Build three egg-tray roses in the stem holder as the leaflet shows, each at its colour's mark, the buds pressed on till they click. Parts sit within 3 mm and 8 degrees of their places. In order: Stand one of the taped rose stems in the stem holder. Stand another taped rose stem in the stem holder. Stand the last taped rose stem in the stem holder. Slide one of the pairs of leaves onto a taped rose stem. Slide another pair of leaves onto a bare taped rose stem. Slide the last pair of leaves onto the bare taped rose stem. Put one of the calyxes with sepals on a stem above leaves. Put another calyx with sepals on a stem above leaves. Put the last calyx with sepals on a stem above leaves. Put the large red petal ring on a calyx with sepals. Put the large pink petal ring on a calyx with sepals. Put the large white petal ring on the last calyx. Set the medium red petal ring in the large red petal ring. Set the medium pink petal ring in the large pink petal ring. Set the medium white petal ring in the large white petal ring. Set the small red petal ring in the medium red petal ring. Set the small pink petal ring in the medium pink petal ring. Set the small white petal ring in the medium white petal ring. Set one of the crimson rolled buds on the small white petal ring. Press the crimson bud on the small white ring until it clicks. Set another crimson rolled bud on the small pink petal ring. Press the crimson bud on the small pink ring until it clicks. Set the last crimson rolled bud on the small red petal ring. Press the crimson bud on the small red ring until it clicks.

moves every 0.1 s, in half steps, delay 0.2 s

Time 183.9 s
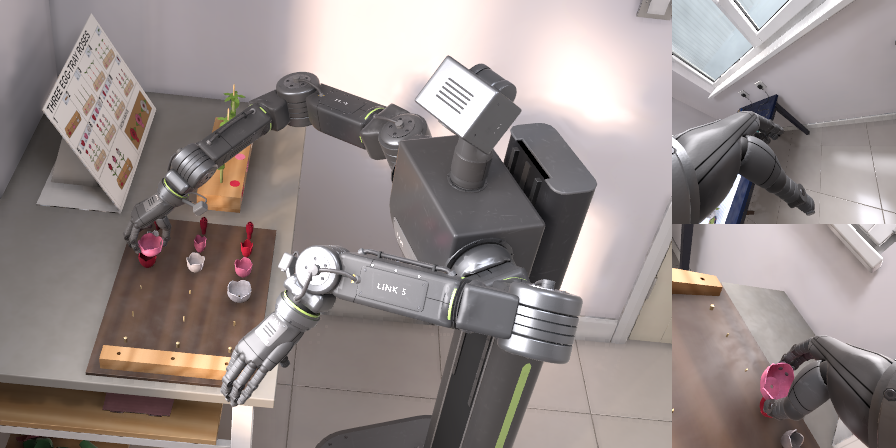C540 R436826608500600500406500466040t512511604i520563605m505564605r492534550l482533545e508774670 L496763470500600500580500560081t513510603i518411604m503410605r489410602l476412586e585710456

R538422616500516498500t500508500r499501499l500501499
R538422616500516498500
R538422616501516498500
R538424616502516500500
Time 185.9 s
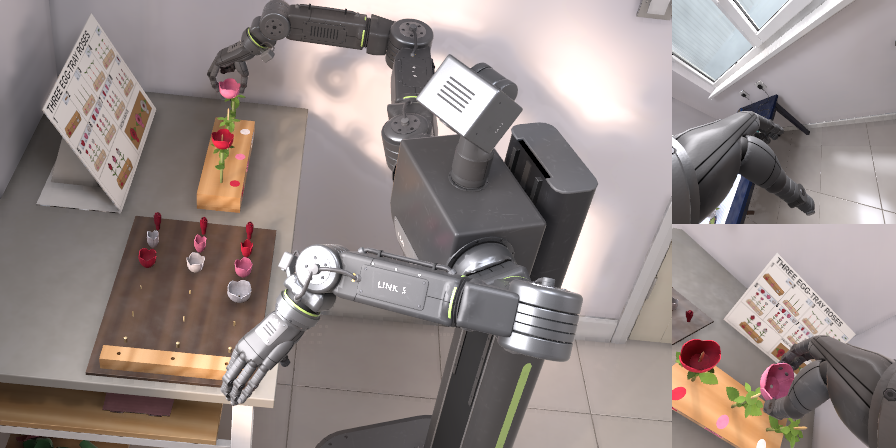C540 R467791703500600499400500506040t512511605i520563605m505563605r491535548l482535544e563749692 L496763471500600500580500560081t513510603i518411604m503410605r489410602l476412586e585710456

hold
hold
hold
Rt501509499i499497500
hold
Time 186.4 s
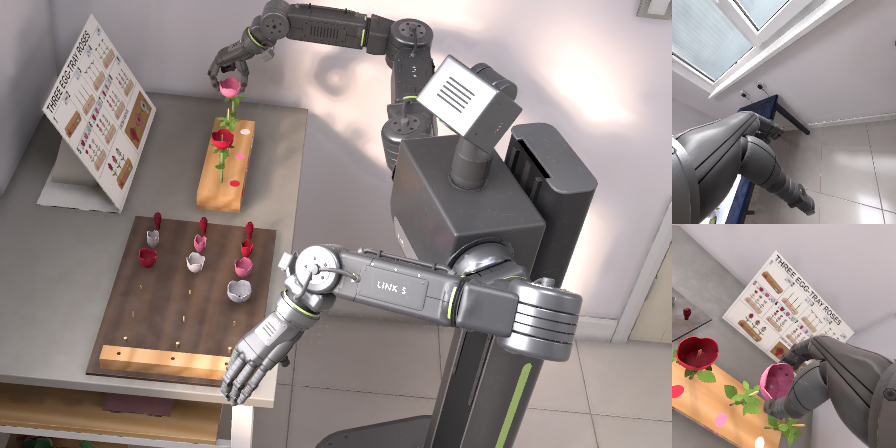C540 R467791704500600500400500507040t512511605i520563605m505563605r491535548l482535544e563749692 L496763471500600500580500560081t513510603i518411604m503410605r489410602l476412586e585710456

R503498497
hold
hold
hold
R501510498500504500500
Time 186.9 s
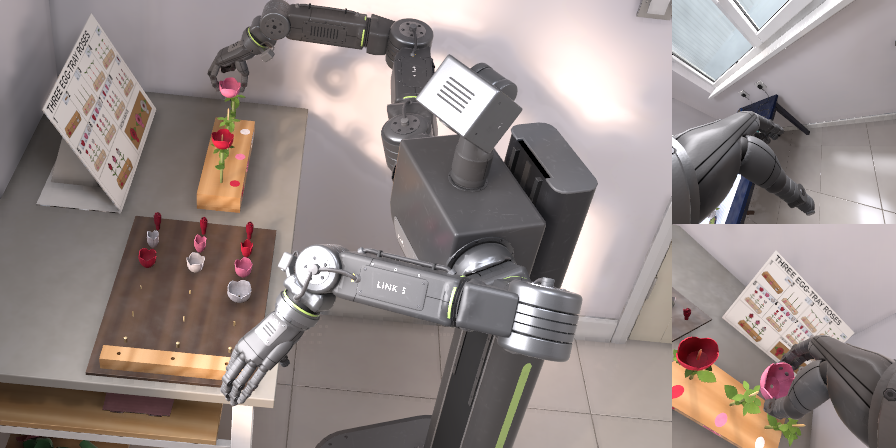C540 R467791704500600500400500507040t512511605i520564605m505564605r491535548l482535544e564749692 L496763471500600500580500560081t513510603i518411604m503410605r489410602l476412586e585710456

R501522498500510500500
R501532498500512500500
R504534499500512500500
R504530499
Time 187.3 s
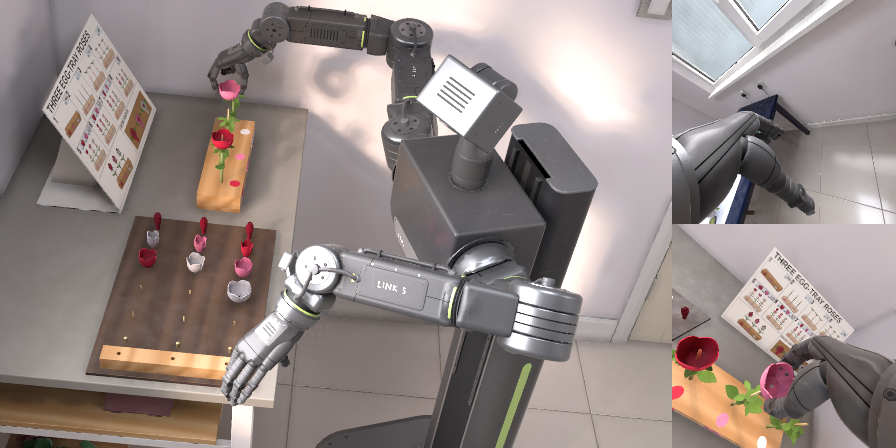C540 R467793703500600500401500510040t512511605i520564605m505564605r491535548l482535544e564749692 L496763470500600500580500560081t513510603i518411604m503410605r489410602l476412586e585710456

R504524499
R501518498
R501516498
R502514500e502512501
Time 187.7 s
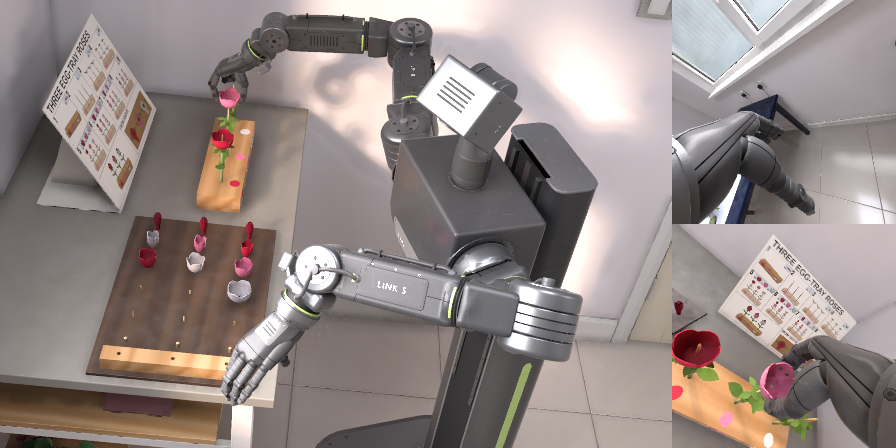C540 R467798703500600500401500514040t512511605i520564605m505564605r491535548l482535544e564749692 L496763471500600500580500560081t513510603i518411604m503410605r489410602l476412586e585710456

R504516499e502512501
R504516499e498504500
R504522499e500504500
R502530500e498504500
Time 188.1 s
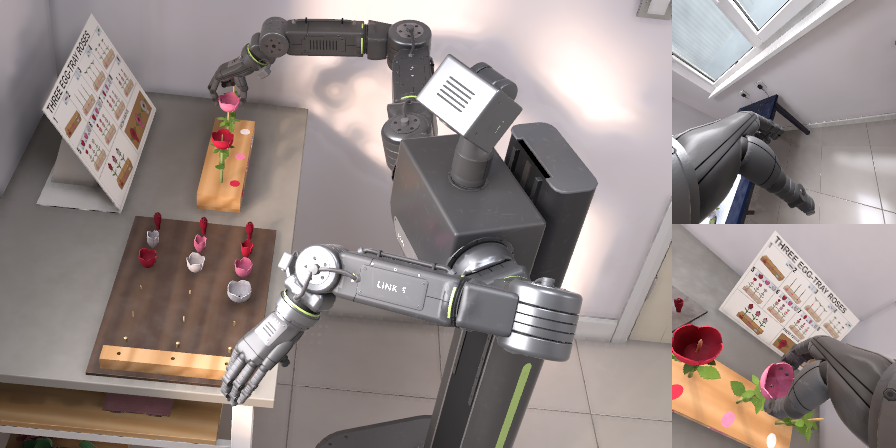C540 R467801703500600500401500514040t512512605i520564605m505564605r491535548l482535544e564750692 L496763470500600500580500560081t513510603i518411604m503410605r489410602l476412586e585710456

R501536498e498506500
R501528498e498502500
Re500502500
hold
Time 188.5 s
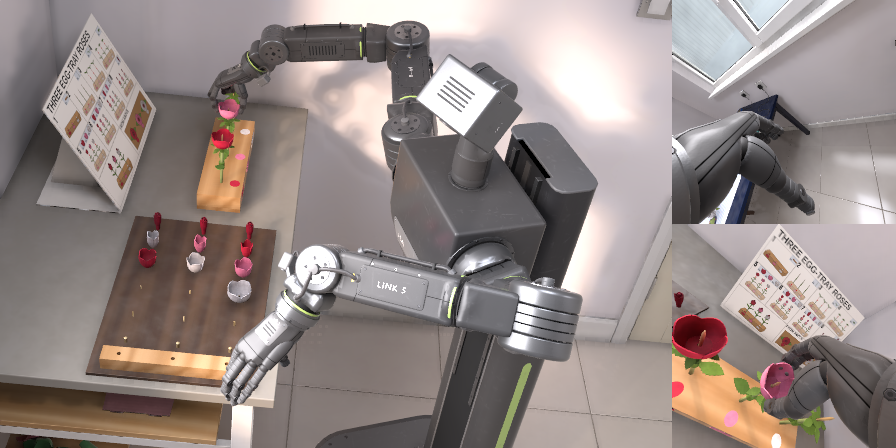C540 R467806703500600500401500514040t512512605i520564605m505564605r491535548l482535544e563751692 L496763470500600500580500560081t513510603i518411604m503410605r489410602l476412586e585710456

R504500499
hold
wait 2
Rt500506499i500497500m500497499
Rt500502500i500499500m500499500
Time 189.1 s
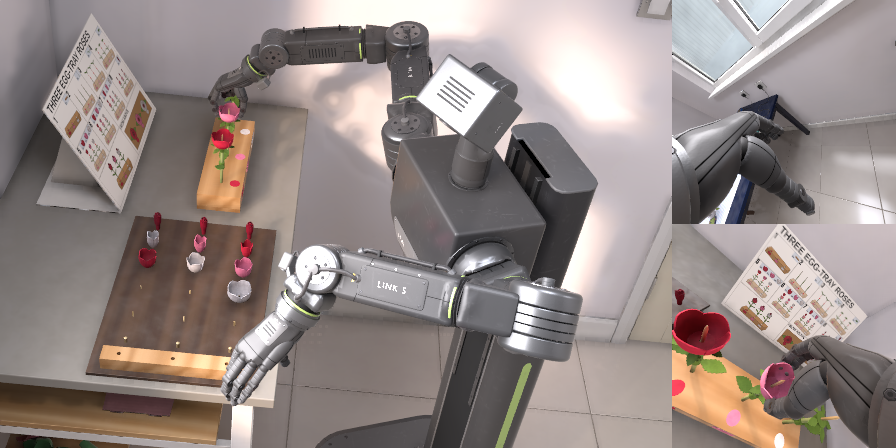C540 R467808703500600500401500514040t512512605i520564605m505564605r491535548l482535544e563751692 L496763470500600500580500560081t513510603i518411604m503410605r489410602l476412586e585710456

Rt500499500i500501500m500501500
Rt500499500m500501500
Rt500498500i500502500m500502500
Rt500498500i500503500m500502500
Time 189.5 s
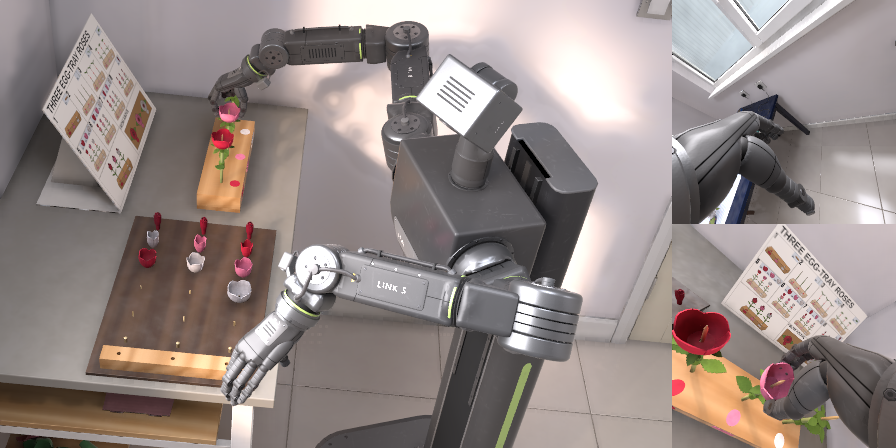C540 R467808703500600500401500514042t512510604i520565605m505565605r491535548l482535544e563751692 L496763471500600500580500560081t513510603i518411604m503410605r489410602l476412586e585710456

Rt500495500i500506500m500507500r500500501l500500501
Rt500493500i500509500m500509500r500499504l500498502
Rt500495500r500500503l500499502
Rr500500503l501498503
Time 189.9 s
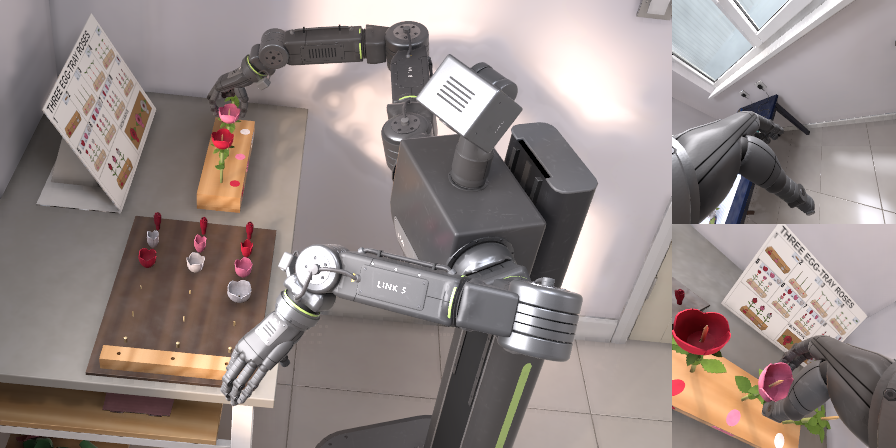C540 R467808703500600500401500514051t512507605i520570605m505570605r491535549l482535544e563751692 L496763471500600500580500560081t513510603i518411604m503410605r489410602l476412586e585710456

R502494500r500500503
R502480500t501500500r500500502l501499502
R502464500r500500502
R501450498l500500501
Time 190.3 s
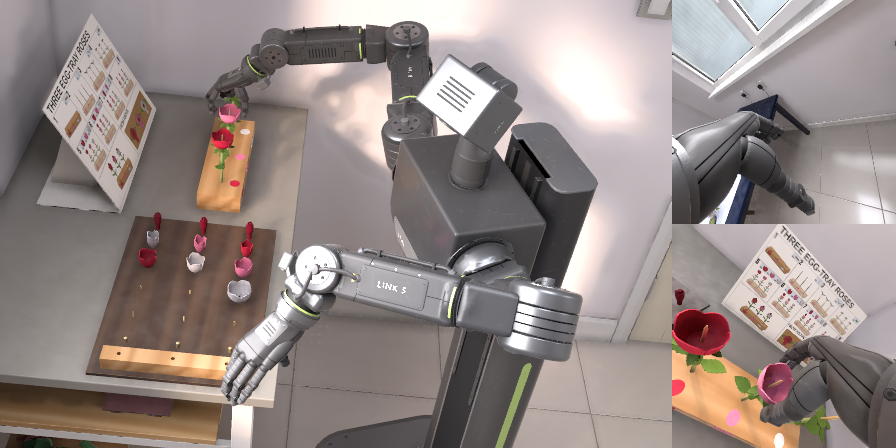C540 R467807703500600500401500514060t512503604i520575605m505575605r491534553l482533548e563751692 L496763471500600500580500560081t513510603i518411604m503410605r489410602l476412586e585710456

R501444498l500500501
R502456500r500499501l500500501
hold
hold
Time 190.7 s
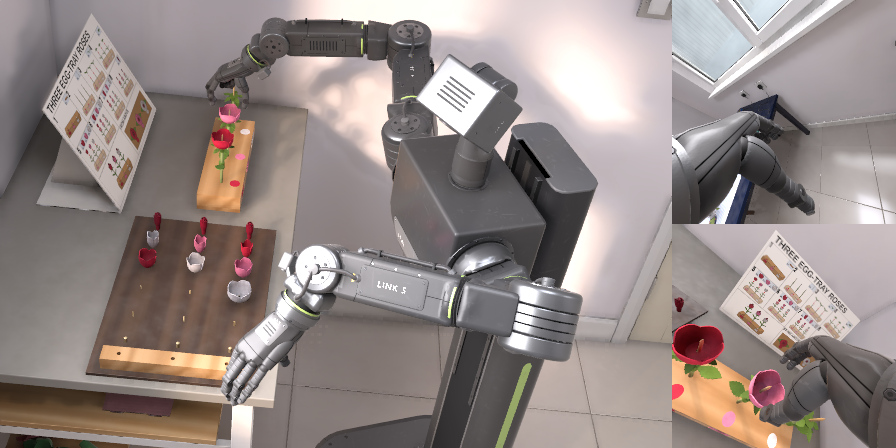C540 R467800703500600500401500514060t513503604i520575605m505575605r492534555l482532549e564750692 L496763470500600500580500560081t513510603i518411604m503410605r489410602l476412586e585710456

hold
hold
R505498470500492502500
R507498438500484502500
R510498402500474500500
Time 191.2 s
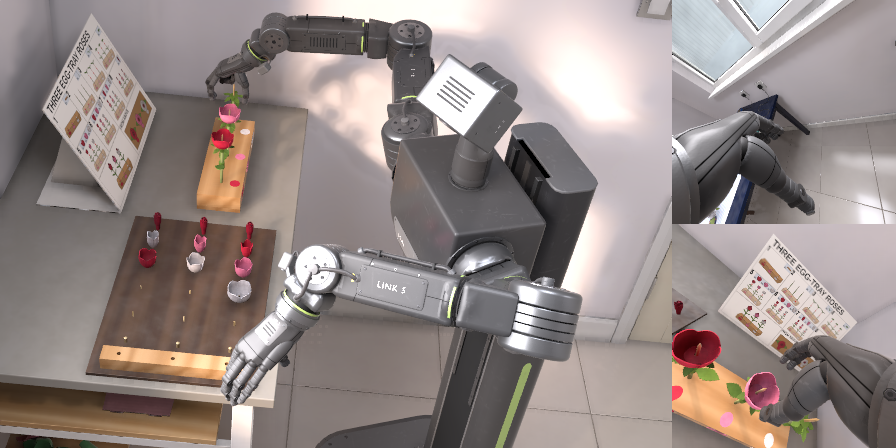C540 R467798703500600500401500514060t513503604i520575605m505575605r492533555l482532550e564750692 L496763471500600500580500560081t513510603i518411604m503410605r489410602l476412586e585710456

R511498380500466500500
R509498366500462500500
R510500359498460500500
R510506359498460500500
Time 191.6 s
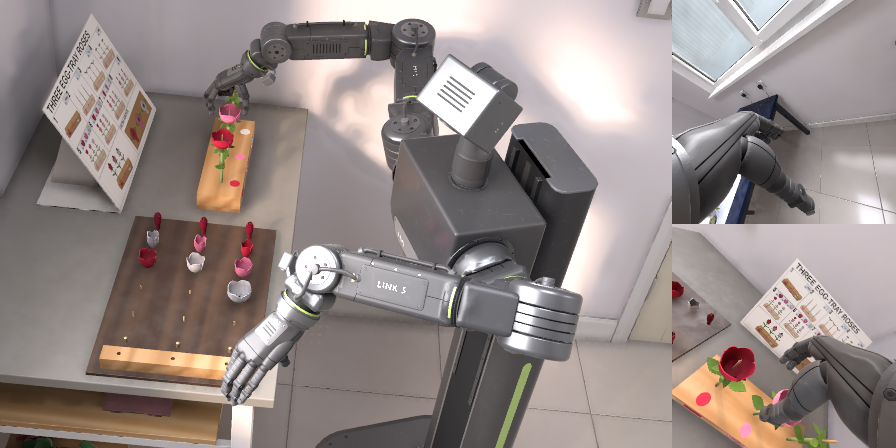C540 R468798688500600500400500500060t513503604i520575605m505575605r492533555l482532550e565749692 L496763470500600500580500560081t513510603i518411604m503410605r489410602l476412586e585710456

R512514359498460499500e476508502
R514524360498460499500e468512502
R517534362498460499500e459518502
R520542365498460500500
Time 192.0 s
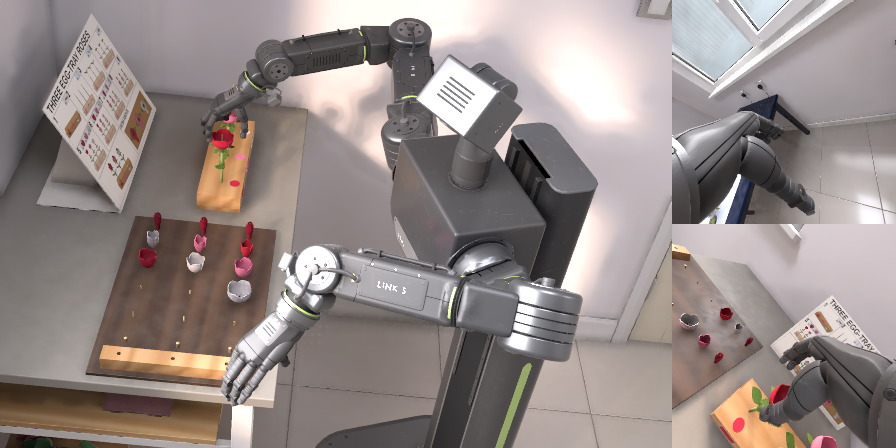C540 R469800665500600500403500477060t513503604i520575605m505575605r492533555l482532550e563749692 L496763470500600500580500560081t513510603i518411604m503410605r489410602l476412586e585710456

R522550368500460500500
R527554371500462500500
R530556373500462500500
R532556374498464500500
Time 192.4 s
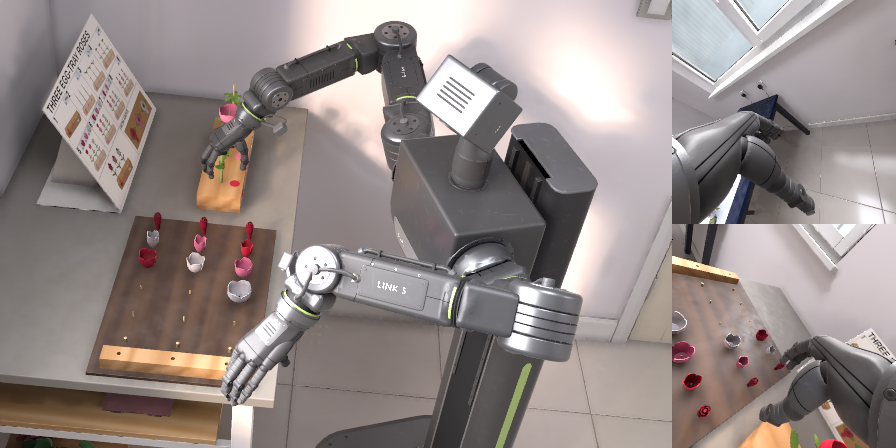C540 R471807643500600501410500456060t513503604i520575605m505575605r492533555l482532550e556751692 L496763470500600500580500560081t513510603i518411604m503410605r489410602l476412586e585710456

R534556374498464499500
R534556374498464499500
R535554376498464500500
R537554375498464500500
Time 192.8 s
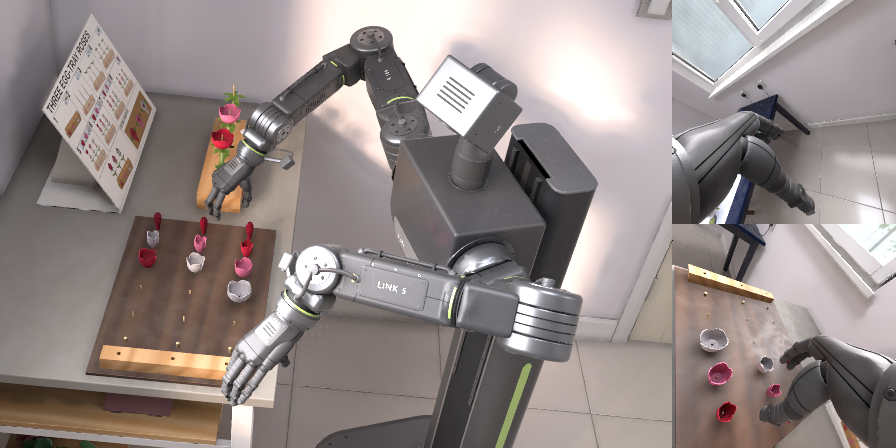C540 R476816622500600500421500439060t513503604i520575605m505575605r492533555l482532550e545755691 L496763470500600500580500560081t513510603i518411604m503410605r489410602l476412586e585710456

R536552380498466500500
R531546395500470500500
R525536417500476500500
R516522449
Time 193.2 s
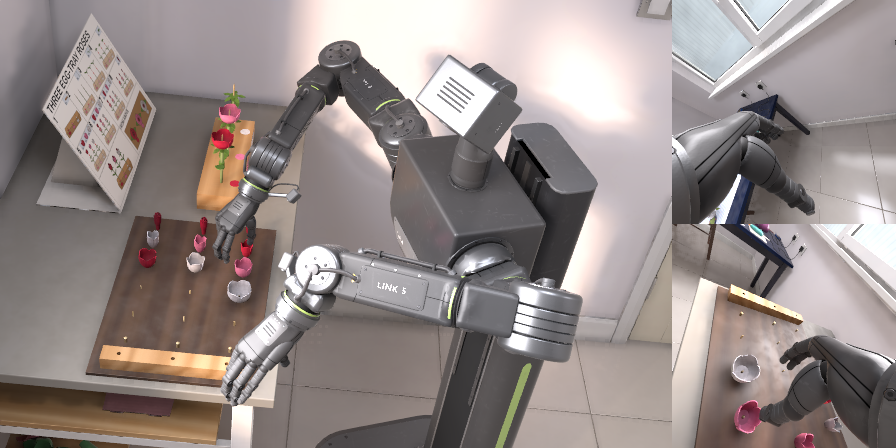C540 R481825602500600500435500424060t513503604i520575605m505575605r492533555l482532550e529762686 L496763470500600500580500560081t513510603i518411604m503410605r489410602l476412586e585710456

R508510475498492500500
hold
hold
R502500500
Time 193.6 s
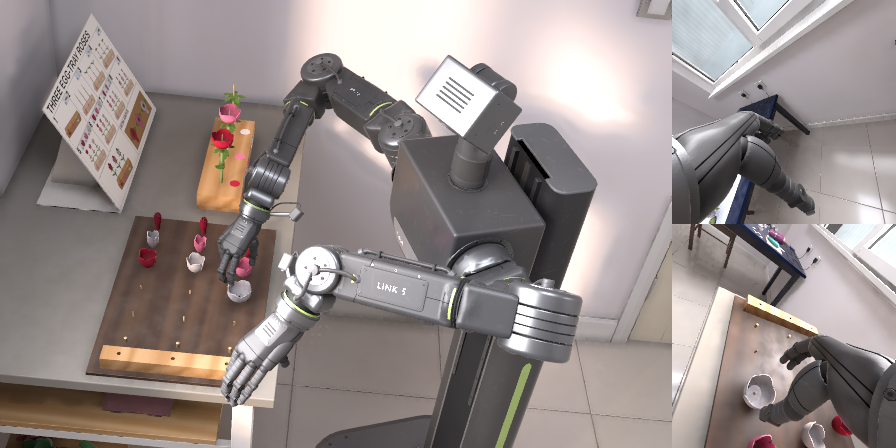C540 R483829593500600500442500419060t513503604i520575605m505575605r492533555l482532550e521768681 L496763470500600500580500560081t513510603i518411604m503410605r489410602l476412586e585710456

hold
R502510500
R502530501
R502550501
R502560501
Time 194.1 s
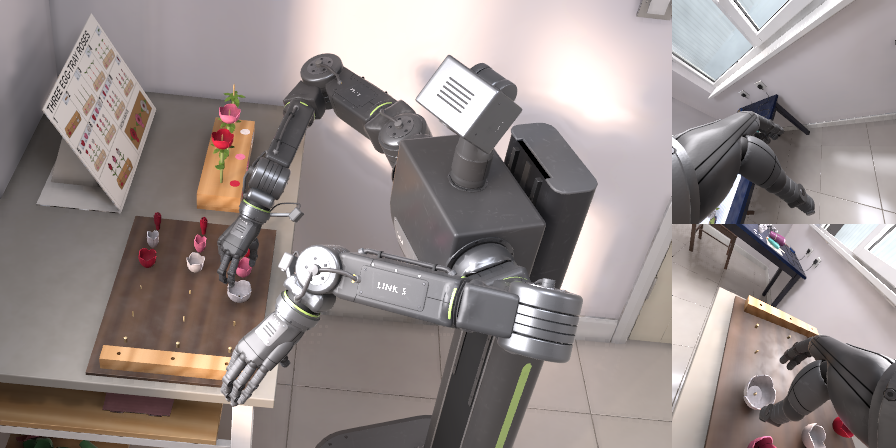C540 R483830593500600500442500418060t513503604i520575605m505575605r492533555l482532550e521768681 L496763470500600500580500560081t513510603i518411604m503410605r489410602l476412586e585710456

R502558501
R502550501
R502534501
R502520501
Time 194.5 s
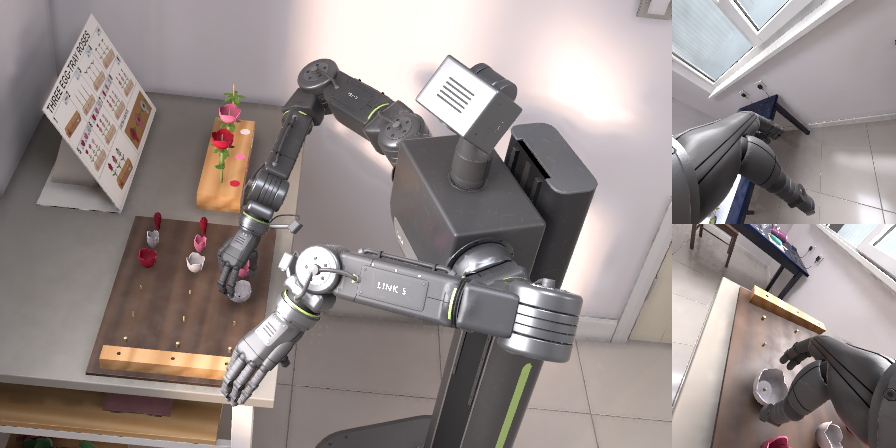C540 R483839594500600500442500418060t513503604i520575605m505575605r492533555l482532550e520772680 L496763470500600500580500560081t513510603i518411604m503410605r489410602l476412586e585710456

hold
hold
hold
hold
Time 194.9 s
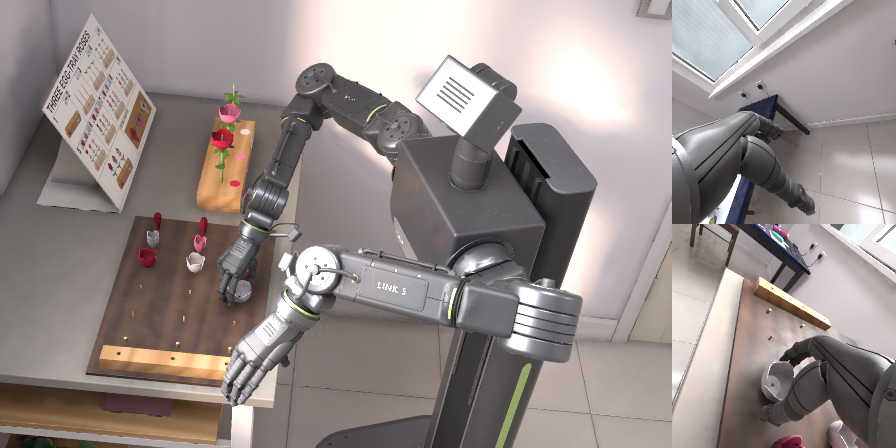C540 R483843594500600499442500418060t513503604i520575605m505575605r492533555l482532550e519773680 L496763470500600500580500560081t513510603i518411604m503410605r489410602l476412586e585710456

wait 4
Rt500505500i500495500m500495500
R500500500
Rt500505500i500495500m500495500
Rt500505500i500495500m500495500
Rt500504500i500495500m500495500
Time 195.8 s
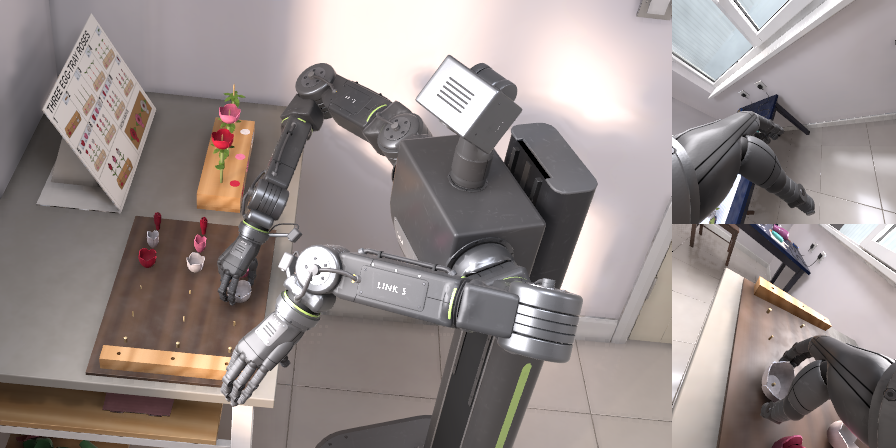C540 R483843594500600499442500418052t513507605i520571605m505571605r492533555l482532550e519774680 L496763470500600500580500560081t513510603i518411604m503410605r489410602l476412586e585710456

Rt500504500i500495500m500495500
Rt500504500i500495500m500495500
Rt500504500i500499500m501500500
Rt500503500i500499500m500498499
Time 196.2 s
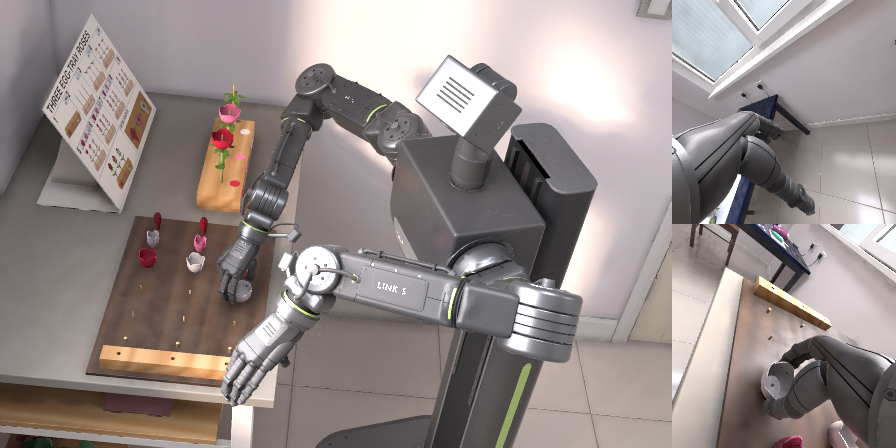C540 R483843594500600499442500418042t513511605i520566605m505566606r492533555l482532550e519774679 L496763470500600500580500560081t513510603i518411604m503410605r489410602l476412586e585710456

Rt500507499i499497499m500496498r500500498l500501499
R502490500i499496499m500495499l501500498
R502474500t500508499i499495499r500500497l501500498
R501456504500502500500l501500498
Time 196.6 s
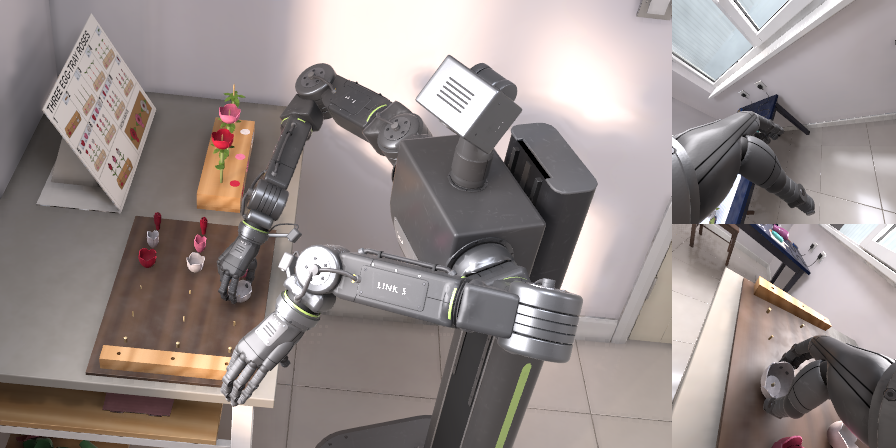C540 R483843594500600499442500418040t513512604i520565605m505565605r492533554l482533549e519774679 L496763470500600500580500560081t513510603i518411604m503410605r489410602l476412586e585710456

R501442510500508500500i500496500r500500498l500500498
R496434532500514500500t501507499r500500498l500500498
R489428563500518500500
R482424593500522500500r500501498l500501498
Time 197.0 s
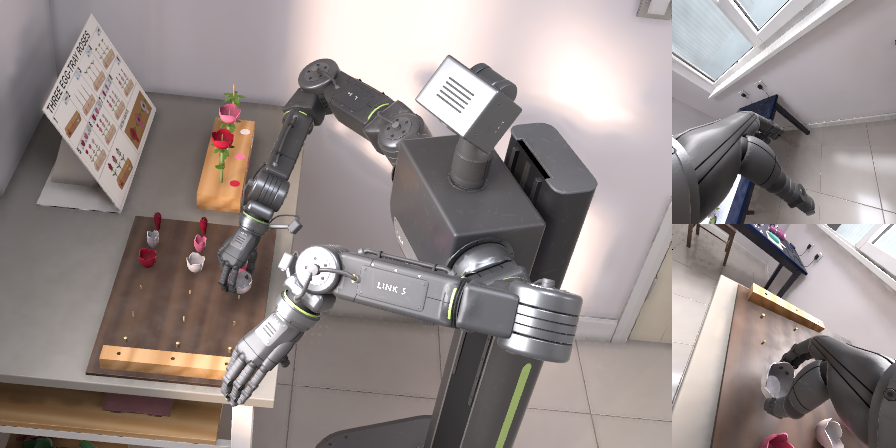C540 R483836594500600499440500420040t512512604i520565605m505565605r492533552l482533546e520771681 L496763470500600500580500560081t513510603i518411604m503410605r489410602l476412586e585710456

R480424610500524500500
R480424616500526500500e597442541
R478424619500528500500e596452529
R476424617500528500500r500501499l500501499
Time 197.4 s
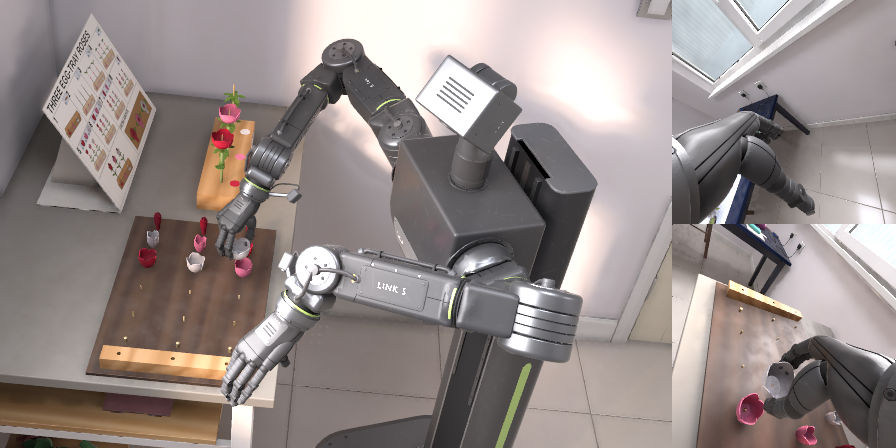C540 R480824609500600499431500428040t513512604i520565605m505565605r492534550l482534544e531762687 L496763470500600500580500560081t513510603i518411604m503410605r489410602l476412586e585710456

R478424617500528500500
R478426619502528500500
R480424618502526500500
R481424620500528500500
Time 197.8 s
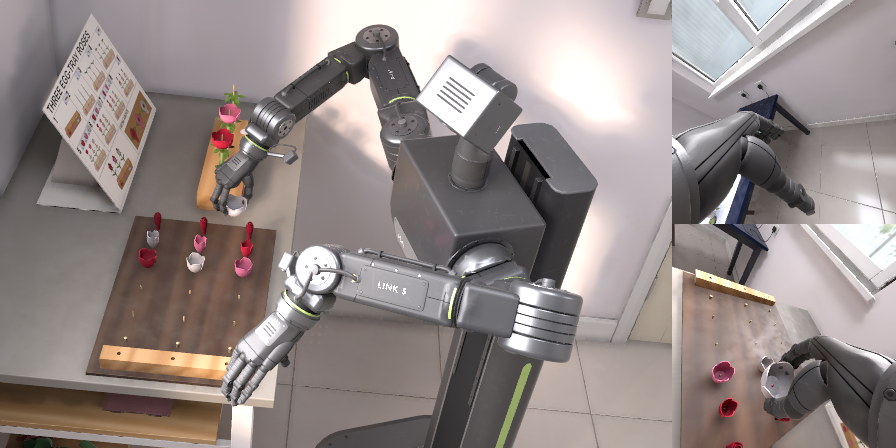C540 R476812629500600499420499440040t513512604i520565605m505565605r492535549l482535543e547754692 L496763470500600500580500560081t513510603i518411604m503410605r489410602l476412586e585710456

R483424620500528500500e554490501
R483430622500528500500
R484438626502528500500
R486452631502528500500
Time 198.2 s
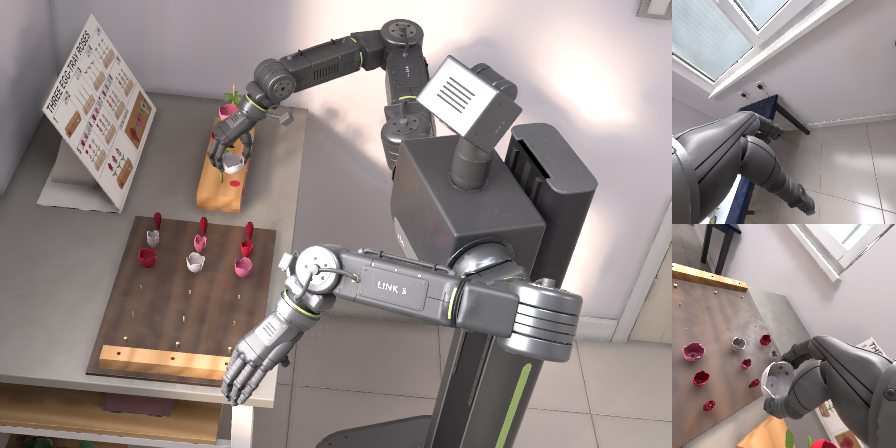C540 R473800649500600499412500453040t513512604i520565605m505565605r492535549l482535543e559750692 L496763470500600500580500560081t513510603i518411604m503410605r489410602l476412586e585710456

R489464635502530500500
R490476639500530500500
R492486640500530502500
R495494642502530501500e506508500
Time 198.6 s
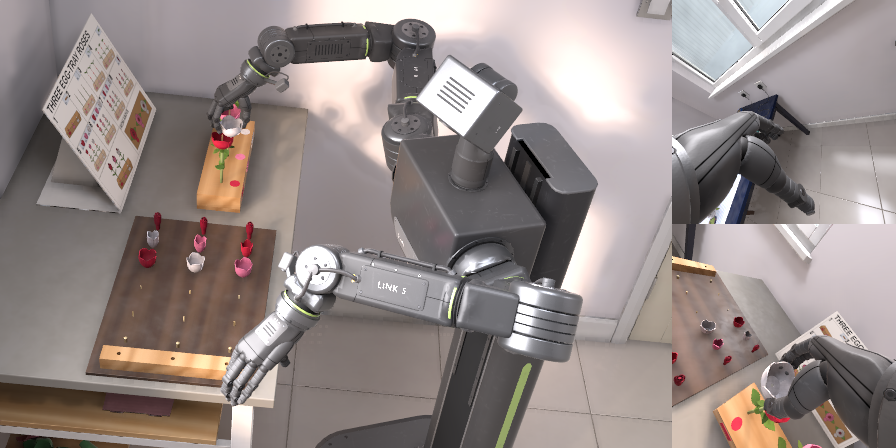C540 R470792670500600499405500468040t513512604i520565605m505565605r492535549l482535543e565749692 L496763470500600500580500560081t513510603i518411604m503410605r489410602l476412586e585710456

R495498642502530501500
R495500642502530500500
R496502641502530500500
R496502641502532500500
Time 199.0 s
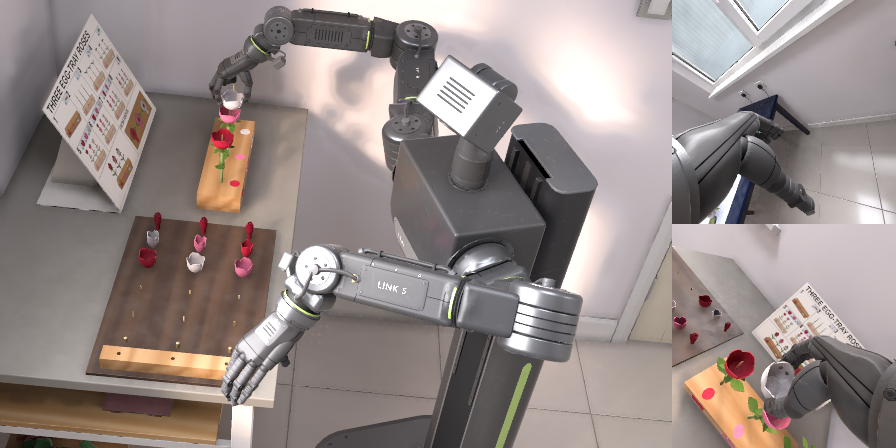C540 R469791694500600499401499484040t513512604i520565605m505565605r492535549l482535543e566750692 L496763470500600500580500560081t513510603i518411604m503410605r489410602l476412586e585710456

R496500641502532500500
R497500629504528499500
R497500610504524499500
R499500577504516501500
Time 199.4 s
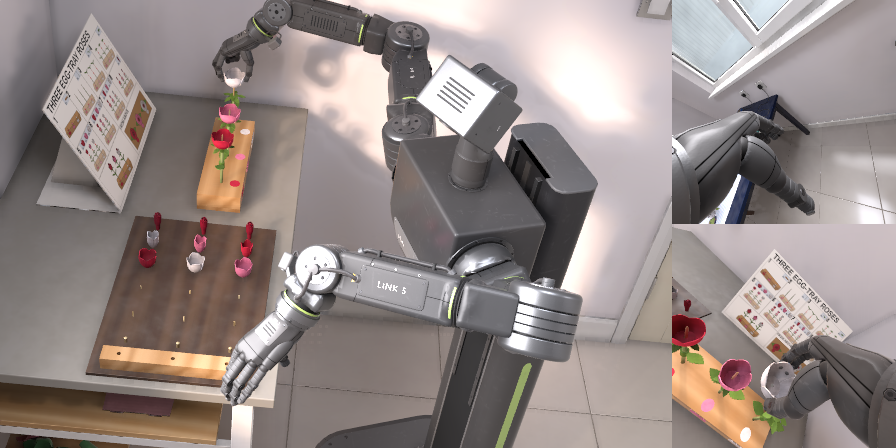C540 R469791717500600498400500502040t513512604i520565605m505565605r492535549l482535543e562751692 L496763471500600500580500560081t513510603i518411604m503410605r489410602l476412586e585710456

R498500542
hold
R500498502502502500500
hold
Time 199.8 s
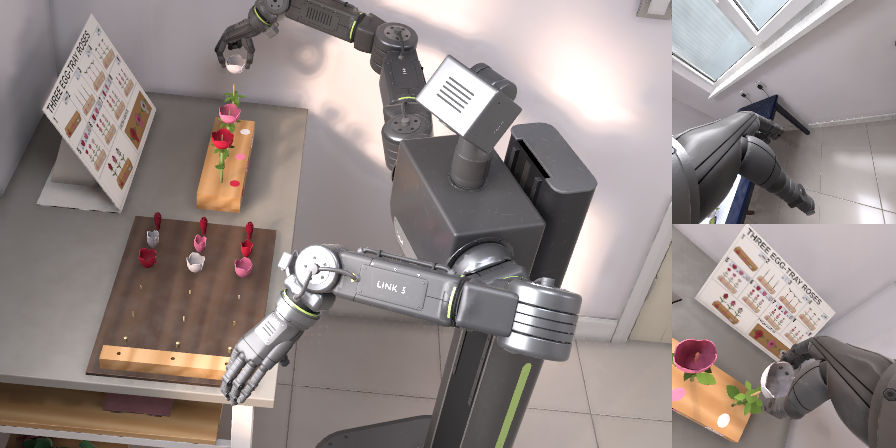C540 R468791730500600499401500510040t513512604i520565605m505565605r492535549l482535543e556752692 L496763471500600500580500560081t513510603i518411604m503410605r489410602l476412586e585710456

hold
hold
hold
R502510500500506502500
R502524500500512502500
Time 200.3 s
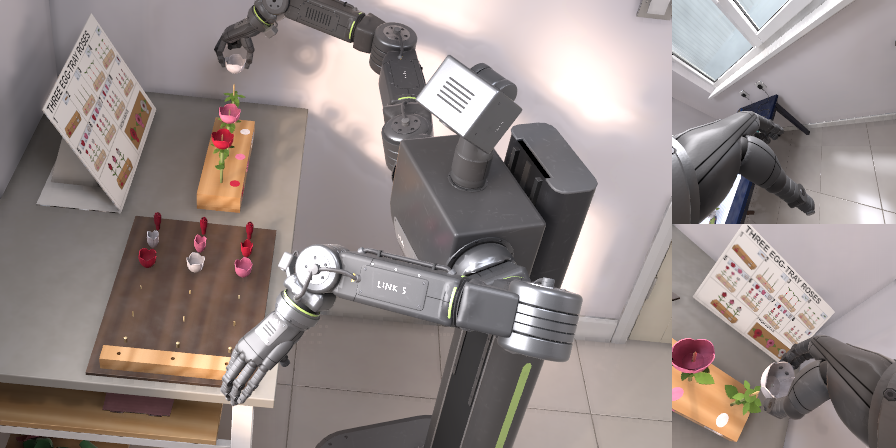C540 R468791730500600499401500511040t513512604i520565605m505565605r492535549l482535543e555752692 L496763471500600500580500560081t513510603i518411604m503410605r489410602l476412586e585710456

R504534499500516500500t502507499r500501499
R504536499500516500500
R504532499
R502524500
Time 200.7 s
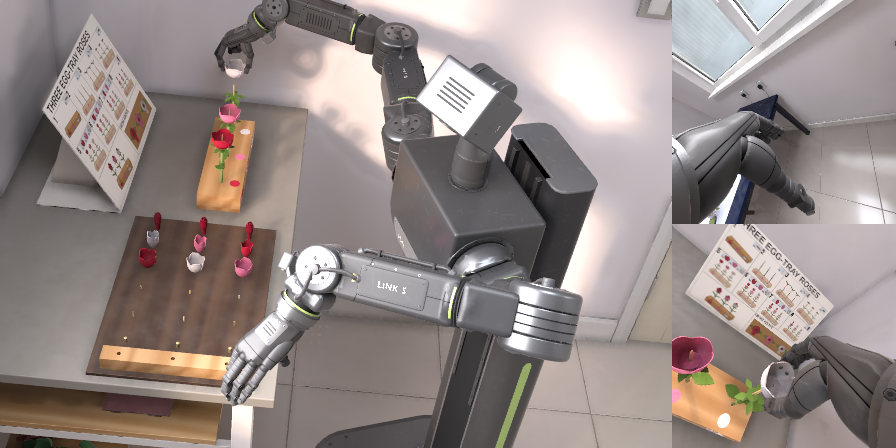C540 R468795730500600500401500517040t514512604i520565605m505565605r492536548l482535543e556752692 L496763471500600500580500560081t513510603i518411604m503410605r489410602l476412586e585710456

R502518500
R501514498
R503514497t499507500
R503514497
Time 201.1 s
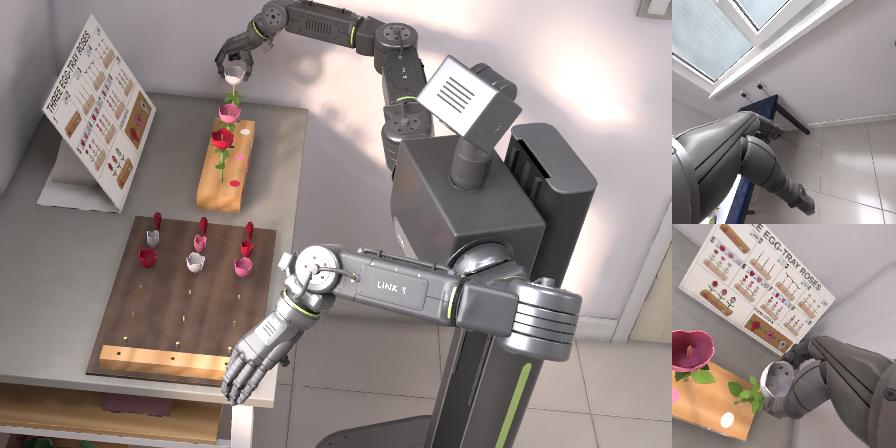C540 R468800730500600500402500520040t514512604i520565605m505565605r492536548l482535543e557752693 L496763471500600500580500560081t513510603i518411604m503410605r489410602l476412586e585710456

R504518499
R504522499
R502530500
R504536499
